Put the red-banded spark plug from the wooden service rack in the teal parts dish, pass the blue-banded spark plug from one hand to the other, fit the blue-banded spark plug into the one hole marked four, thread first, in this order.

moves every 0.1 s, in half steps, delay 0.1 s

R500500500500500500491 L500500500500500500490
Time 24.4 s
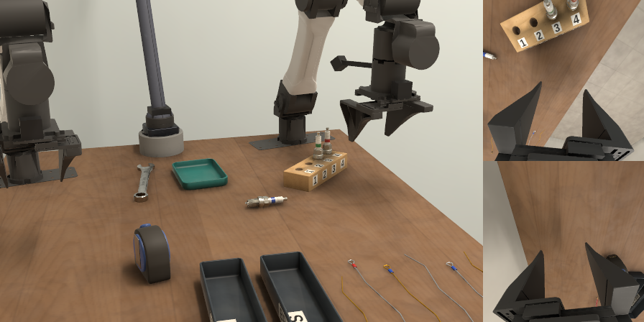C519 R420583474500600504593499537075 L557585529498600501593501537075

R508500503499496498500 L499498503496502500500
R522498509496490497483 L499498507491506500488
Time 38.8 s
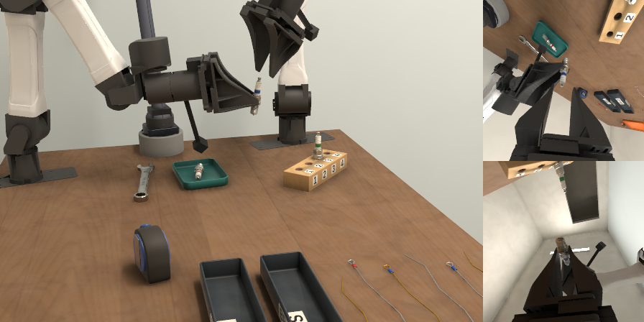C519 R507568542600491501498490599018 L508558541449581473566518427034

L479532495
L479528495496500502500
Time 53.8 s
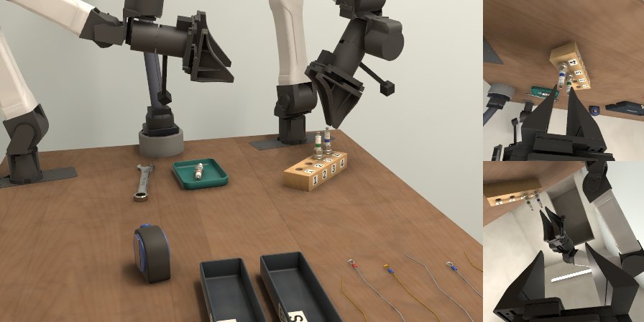C519 R493558564597519516488476596075 L545584556453585477534493406024

L562458473488490481500
L548470480493490486500
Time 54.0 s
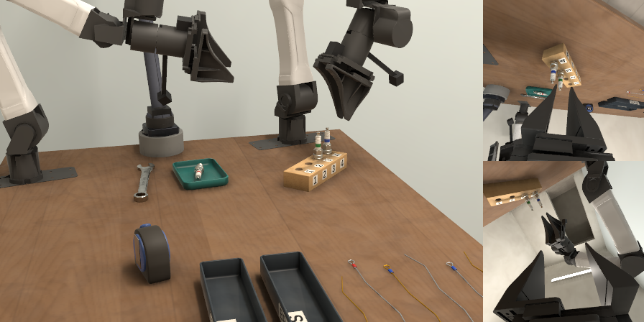C519 R493558564597519516488476596075 L552580553459587471536486408024

L530484489496492493500
hold
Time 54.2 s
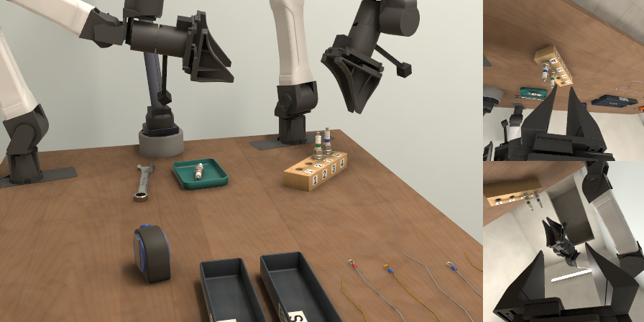C519 R493558564597519516488476596075 L555578552463587469538483409024

L512496496
hold
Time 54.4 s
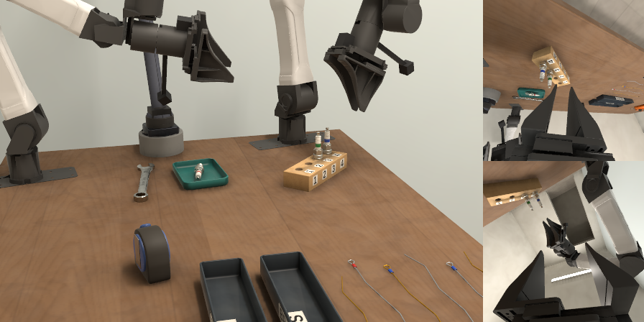C519 R493558564597519516488476596075 L556577552463587468539483409024

hold
hold
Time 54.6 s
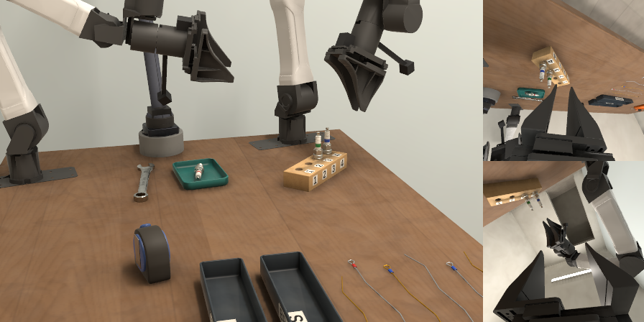C519 R493558564597519516488476596075 L556577551463587468539483409024

hold
hold
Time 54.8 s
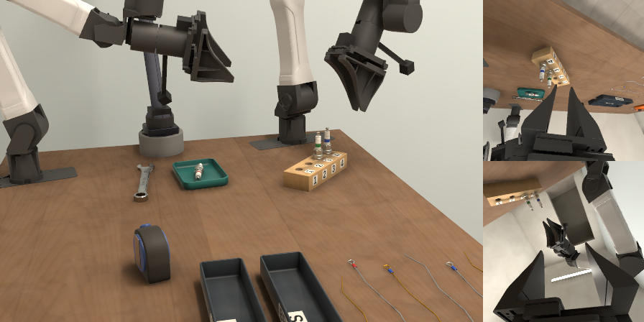C519 R493558564597519516488476596075 L556577551463587468539483409024

hold
hold
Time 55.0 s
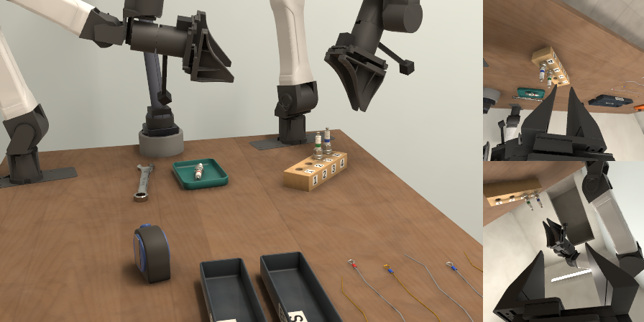C519 R493558564597519516488476596075 L556577551464587468539483409024

hold
hold
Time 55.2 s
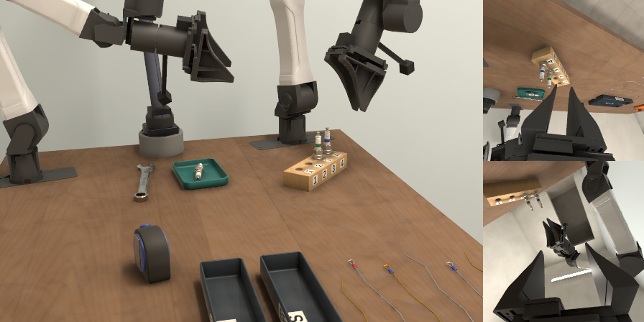C519 R493558564597519516488476596075 L556577551464587468539483409024

done
